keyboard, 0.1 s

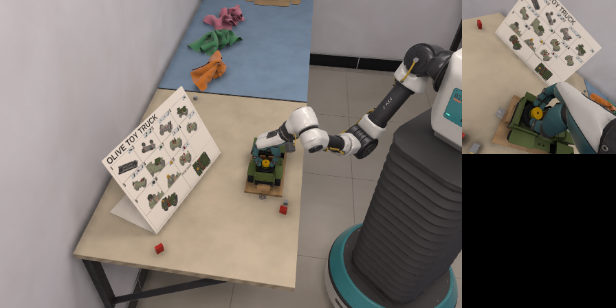R 110 985 968, 0 100 0, -95 0 30, 25, tips 15 27 124, 24 67 125, 6 67 125, -10 40 62, -21 40 55. Base. Camera 1877, -1 70 72, 100 1 0

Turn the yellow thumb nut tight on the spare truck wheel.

> d1 q10
